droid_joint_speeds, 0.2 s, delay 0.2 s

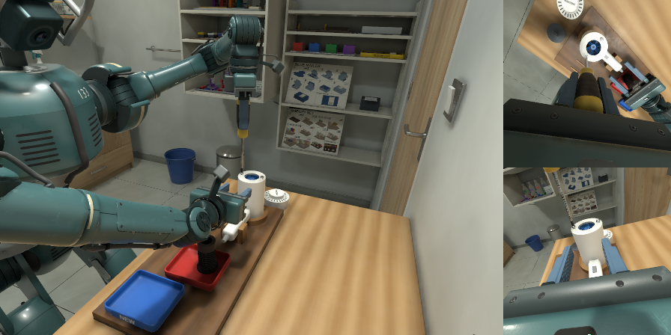R joints 98 14 -125 92 -120 -28 32, 439 157 155, -1 98 -17, 100 1 -1, 46. L joints 120 56 -95 106 112 -104 -101, 409 259 291, 1 -1 -100, 47 -88 2, 29. Torso joints 364. Base. Camera 691 -402 508, -33 84 -43, 93 37 3

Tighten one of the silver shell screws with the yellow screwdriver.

[-0.02, 0.00, 0.00, 0.00, 0.00, 0.00, -0.02, 0.58, -0.14, 0.01, 0.16, 0.00, -0.04, -0.06, -1.99, 0.83, 0.007, 0.000, 0.000, 0.00]
